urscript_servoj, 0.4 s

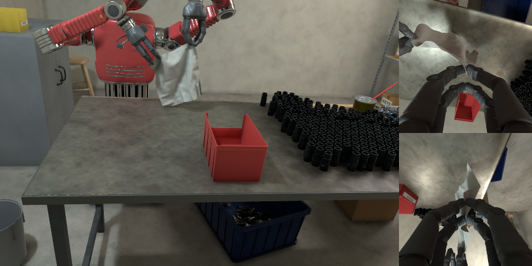R joints 107 11 -64 89 98 -77 -101, 523 152 978, 2 64 -77, -100 -2 -4, 0, tips 18 -6 148, 18 6 148, -18 6 148, -18 -5 147. L joints -25 134 67 86 118 -101 -42, 553 306 1059, 14 0 -99, -18 98 -2, 0, tips 19 7 148, 18 -6 148, -18 -4 147, -18 5 148. Torso joints 219. Camera 1848 148 1298, -88 15 -44, 13 99 8
servoj([1.8740, 0.1833, -1.1192, 1.5526, 1.7168, -1.3500, -1.7676]) # right
rq_move(255) # right
set_thumb([0.018, -0.006, 0.148]) # right
set_index([0.018, 0.006, 0.148]) # right
set_middle([-0.018, 0.006, 0.148]) # right
set_ring([-0.018, -0.005, 0.147]) # right
servoj([-0.4339, 2.3425, 1.1649, 1.5052, 2.0605, -1.7610, -0.7395]) # left
rq_move(255) # left
set_thumb([0.019, 0.007, 0.148]) # left
set_index([0.018, -0.006, 0.148]) # left
set_middle([-0.018, -0.004, 0.147]) # left
set_ring([-0.018, 0.005, 0.148]) # left
set_torso([0.219])

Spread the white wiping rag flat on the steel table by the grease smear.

servoj([1.9390, 0.1464, -1.1390, 1.5207, 1.7262, -1.4280, -1.7340]) # right
set_thumb([0.018, 0.032, 0.118]) # right
set_index([0.018, -0.043, 0.103]) # right
set_middle([-0.018, -0.044, 0.102]) # right
set_ring([-0.018, 0.044, 0.104]) # right
servoj([-0.3919, 2.3094, 1.1057, 1.5525, 2.0749, -1.7429, -0.4480]) # left
set_thumb([0.018, -0.032, 0.119]) # left
set_index([0.018, 0.045, 0.102]) # left
set_middle([-0.018, 0.044, 0.103]) # left
set_ring([-0.018, -0.044, 0.102]) # left
